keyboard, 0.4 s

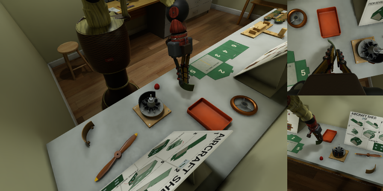R 149 453 460, 15 93 -33, -88 -3 -47, 7. Base. Camera 567, -6 77 64, 100 7 0

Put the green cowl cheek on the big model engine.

> a75 r52 s61 i1 q14 x7
